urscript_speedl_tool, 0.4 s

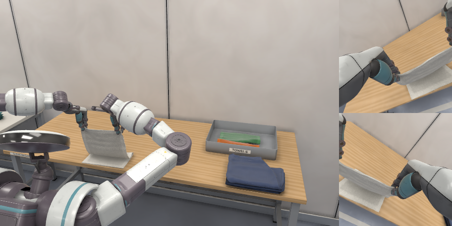R -309 763 1535, -2 100 6, 25 -5 97, 0, tips 22 46 154, 29 64 155, 6 63 154. L -531 766 1592, 7 100 5, -25 6 -97, 0, tips 22 -47 154, 31 -64 155, 6 -61 154. Base. Camera 1799, -1 40 92, 100 2 0

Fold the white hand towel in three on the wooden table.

speedl(in_tool([0.001, -0.004, 0.003, 0.02, -0.01, 0.00]), a=5) # right
rq_move(254) # right
set_thumb([0.000, 0.000, 0.000]) # right
set_index([0.000, 0.000, 0.000]) # right
set_middle([0.000, 0.000, 0.000]) # right
speedl(in_tool([0.000, 0.003, 0.003, 0.00, 0.00, 0.00]), a=5) # left
rq_move(255) # left
set_thumb([0.000, 0.000, 0.000]) # left
set_index([0.000, 0.000, 0.000]) # left
set_middle([0.000, 0.000, 0.000]) # left
set_base([0.000, 0.000, 0.000])
